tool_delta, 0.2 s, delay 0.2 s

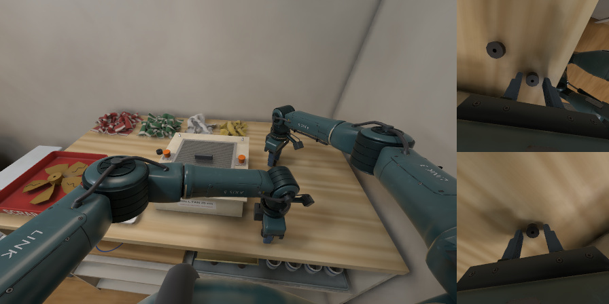R 187 511 547, 0 100 0, -65 0 -76, 42. L 110 511 250, -1 100 0, -8 0 -100, 42. Base. Camera 532, 0 65 76, 100 0 0

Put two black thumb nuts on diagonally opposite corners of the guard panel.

R500500500500500500462 L500500500500501500460 B500500500
